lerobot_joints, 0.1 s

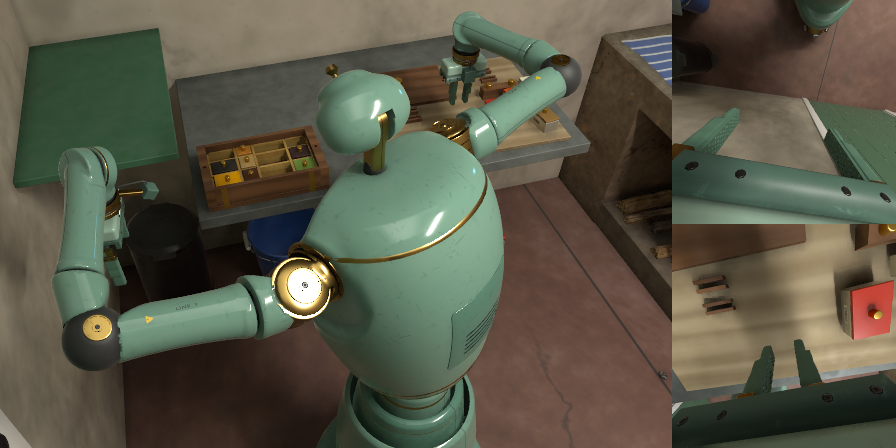R joints 79 114 -69 101 132 -103 -125, 300 -622 110, 1 0 -100, -56 -83 0, 27. L joints 138 68 -100 110 -120 133 -135, 454 348 229, 0 0 -100, -76 65 0, 110. Torso joints 203. Base. Camera -369 694 1124, 45 -53 -72, -77 -63 -2
{"right_j1.pos": 79.3, "right_j2.pos": 114.2, "right_j3.pos": -68.7, "right_j4.pos": 101.2, "right_j5.pos": 132.0, "right_j6.pos": -103.4, "right_j7.pos": -124.7, "right_grip.pos": 24, "left_j1.pos": 137.5, "left_j2.pos": 67.6, "left_j3.pos": -100.0, "left_j4.pos": 110.0, "left_j5.pos": -119.8, "left_j6.pos": 132.6, "left_j7.pos": -135.1, "left_grip.pos": 100, "t1.pos": 202.7, "forward.pos": 0.0, "left.pos": 0.0, "turn_left.pos": 0.0}

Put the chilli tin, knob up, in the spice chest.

{"right_j1.pos": 80.7, "right_j2.pos": 115.7, "right_j3.pos": -71.8, "right_j4.pos": 92.6, "right_j5.pos": 132.1, "right_j6.pos": -103.6, "right_j7.pos": -135.4, "right_grip.pos": 24, "left_j1.pos": 137.5, "left_j2.pos": 67.5, "left_j3.pos": -100.0, "left_j4.pos": 110.0, "left_j5.pos": -119.9, "left_j6.pos": 132.7, "left_j7.pos": -135.1, "left_grip.pos": 100, "t1.pos": 202.6, "forward.pos": -0.1, "left.pos": 0.1, "turn_left.pos": 0.0}
